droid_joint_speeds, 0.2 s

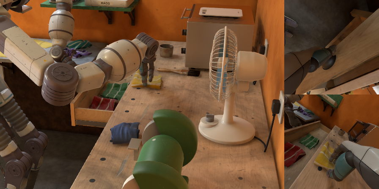R joints 82 26 -70 96 83 -61 -30, 660 114 891, -1 7 -100, 3 100 7, 32, tips 21 32 153, 30 84 155, 6 84 154. L joints 61 88 -124 126 -85 -51 -35, 322 389 775, 95 -30 13, -9 16 98, 0, tips 83 -118 98, 33 -101 130, 7 -105 138. Torso joints 478. Base. Camera 956 -1598 1614, -16 89 -42, 98 18 1

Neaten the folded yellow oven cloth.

[-0.05, 0.00, -0.01, -0.02, -0.03, 0.04, -0.04, 0.73, 0.000, 0.000, 0.000, 0.000, 0.000, 0.000, 0.000, 0.000, 0.000, 0.00, 0.00, 0.00, 0.00, 0.00, 0.00, 0.00, 1.00, 0.000, 0.000, 0.000, 0.000, 0.000, 0.000, 0.000, 0.000, 0.000, 0.000, 0.000, 0.000, 0.00]
